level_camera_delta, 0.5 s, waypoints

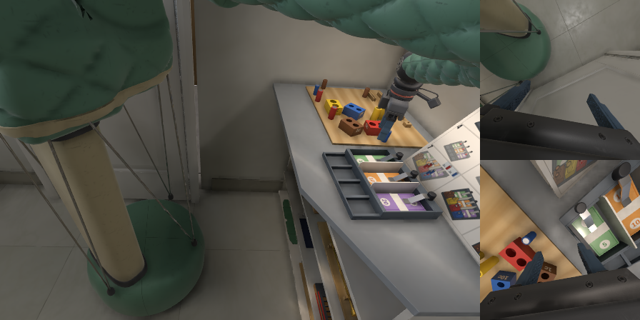R 490 444 694, 0 100 0, -43 0 -90, 66. L -624 650 909, 0 100 0, -77 0 63, 110. Base. Camera 1306, 5 65 75, 100 -7 0

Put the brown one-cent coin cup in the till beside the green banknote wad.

R453507593500570501500 L500500500
